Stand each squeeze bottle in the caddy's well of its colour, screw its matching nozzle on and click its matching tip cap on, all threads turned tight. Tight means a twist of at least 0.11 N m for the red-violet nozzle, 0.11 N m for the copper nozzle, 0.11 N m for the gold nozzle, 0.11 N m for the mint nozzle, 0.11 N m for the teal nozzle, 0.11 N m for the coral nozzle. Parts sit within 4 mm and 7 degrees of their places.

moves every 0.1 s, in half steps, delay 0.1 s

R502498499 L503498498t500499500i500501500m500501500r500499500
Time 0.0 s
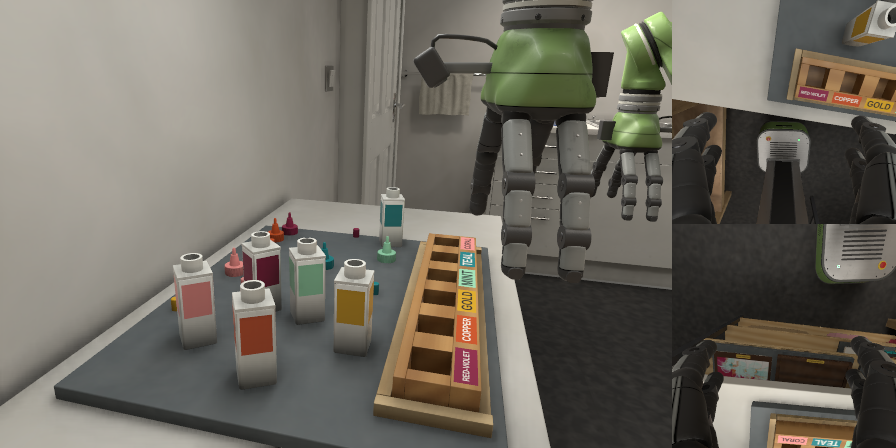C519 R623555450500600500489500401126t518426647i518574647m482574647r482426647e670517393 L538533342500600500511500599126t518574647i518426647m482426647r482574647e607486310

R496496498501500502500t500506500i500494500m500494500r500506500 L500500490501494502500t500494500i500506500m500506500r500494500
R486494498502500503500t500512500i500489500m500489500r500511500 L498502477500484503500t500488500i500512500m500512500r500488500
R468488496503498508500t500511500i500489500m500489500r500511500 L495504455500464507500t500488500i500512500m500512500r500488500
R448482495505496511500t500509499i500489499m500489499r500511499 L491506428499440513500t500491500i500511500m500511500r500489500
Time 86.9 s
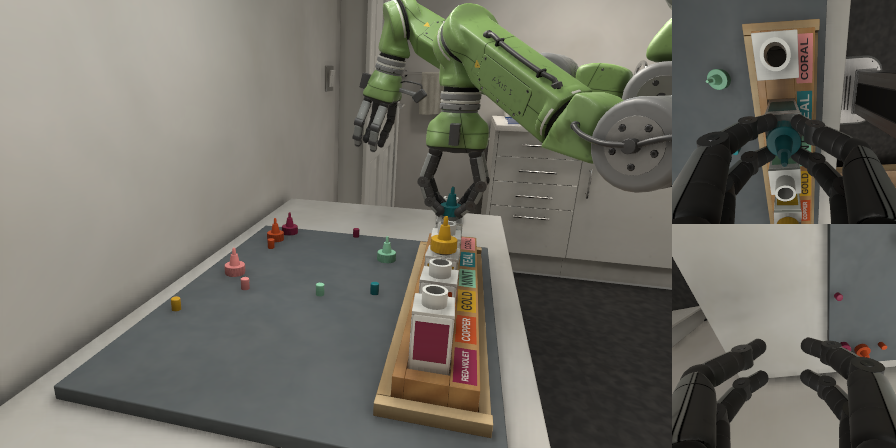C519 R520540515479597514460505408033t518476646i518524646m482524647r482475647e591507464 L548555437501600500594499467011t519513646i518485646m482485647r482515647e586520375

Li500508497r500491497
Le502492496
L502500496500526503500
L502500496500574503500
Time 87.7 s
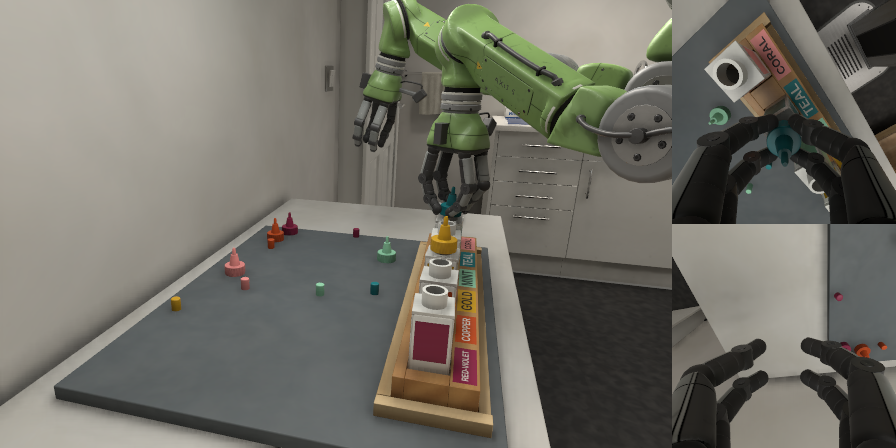C519 R520540515479597514460505408033t518476646i518524646m482524647r482475647e591507464 L548555437500600500553500415009t519511646i518487646m482487646r482513646e586517374

L503498497500624500500t499492497
L503498497500624500500
L503500497500624500500
L501500499500622500500
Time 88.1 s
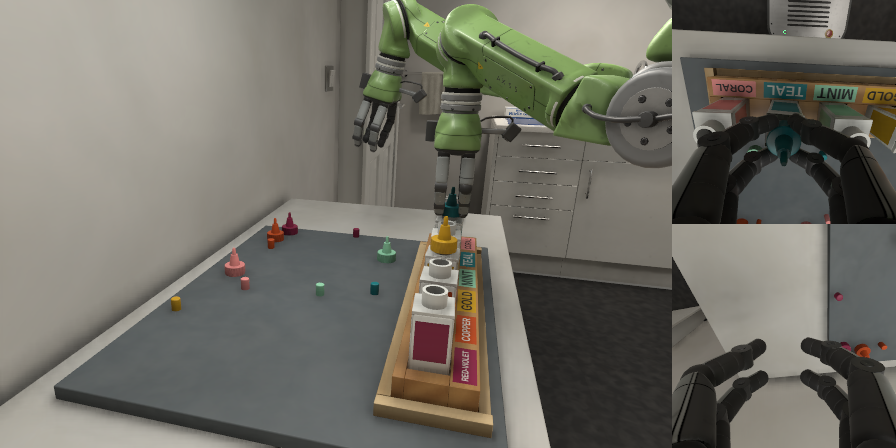C519 R520540515479597514460505408033t518476646i518524646m482524647r482475647e591507464 L548555437500600500456500410008t519511646i518487646m482487646r482513645e587512373

L500500497500622500500
L502500496500624500500e500490500
L503500497500624500500e499498501
L503500497500624500500e499502501
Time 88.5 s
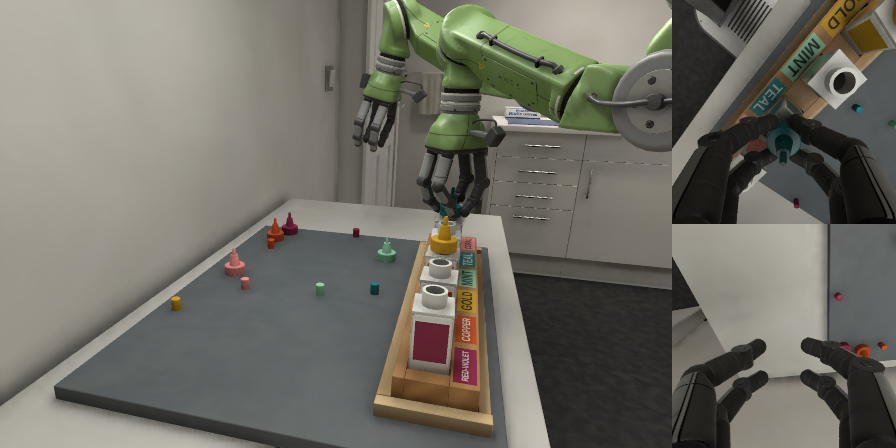C519 R520540515479597514460505408033t518476646i518524646m482524647r482475647e591507464 L548555437500600500403500477007t519511646i518487646m482487646r482513645e588509372

L502500496500624500500e500500500
L502500496500624500500e499500501
L501500499500622500500e499500501
L501500499501624501500e500502500
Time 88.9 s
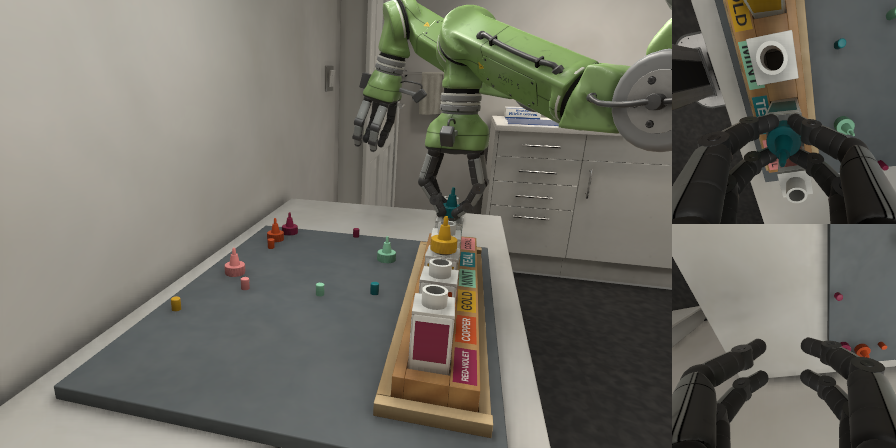C519 R520540515479597514460505408033t518476646i518524646m482524647r482475647e591507464 L548556436500600500415500553007t519510646i518487646m482487647r482513645e588509372

L503500497501624501500e500502500
L503500497500624500500e499502501
L503500497500624500500e499500501
L502500496500624500500e499500501
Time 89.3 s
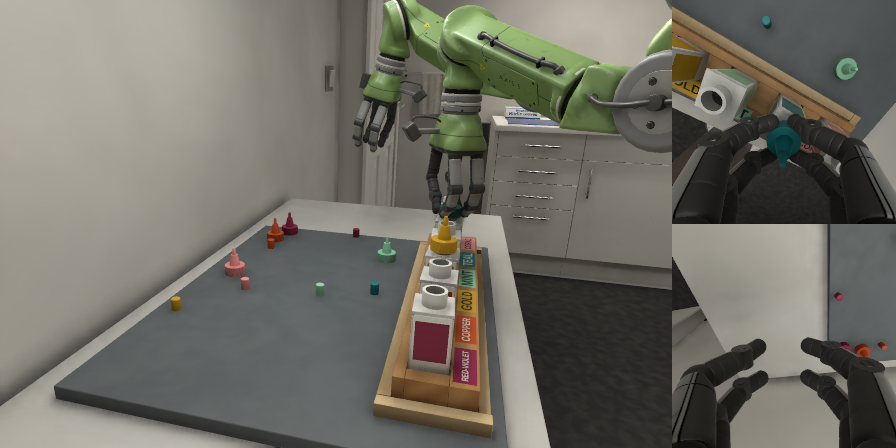C519 R520540515479597514460505408033t518476646i518524646m482524647r482475647e591507464 L548556437500600500499500600007t519510646i518487646m482488647r482513645e588509372

L502500496500624500500e499500501
L503500497500624500500e497500503
L503500497500624500500e497498503
L503500497500624500500
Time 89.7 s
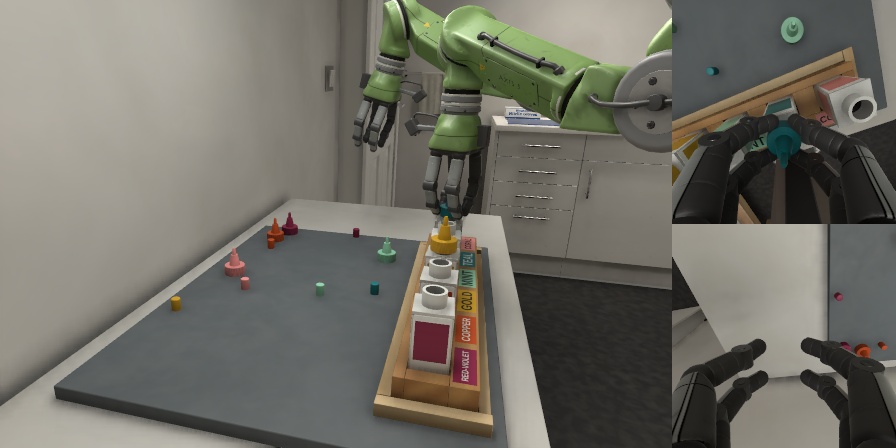C519 R520540515479597514460505408033t518476646i518524646m482524647r482475647e591507464 L548556437500600500577500563007t519510646i518487646m482488647r482513646e588509372

L502500496500596500500
L502500496500550500500
Lt499493497i500509496m500511495r500490496
L501500499t499494498i500508497m500510496r500491497
